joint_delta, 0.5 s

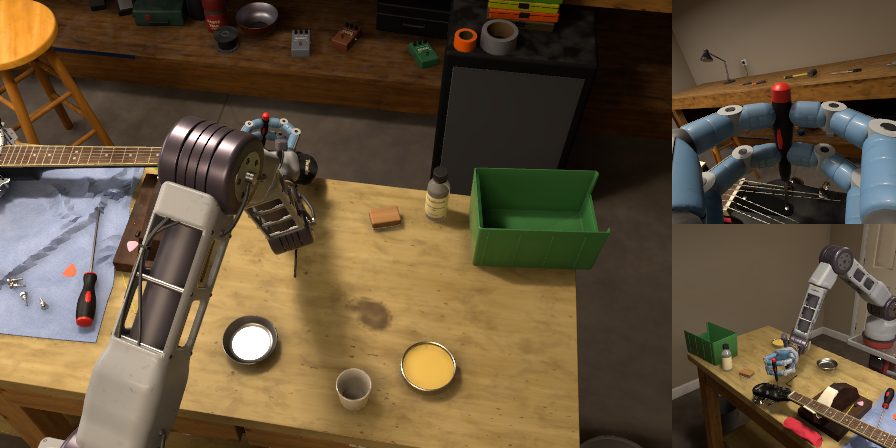R joints 11 48 111 -38 -77 113, 983 9 173, 90 43 5, 43 -88 -19, 9, tips 18 -13 129, 18 12 130, -18 9 131, -18 -10 130. Torso joints 466. Base. Camera 4 -371 1194, 60 15 -79, 21 -98 -2

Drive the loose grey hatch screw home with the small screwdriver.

R403466562813553400491t500516489i500474477m500479485r500525479 B500500500
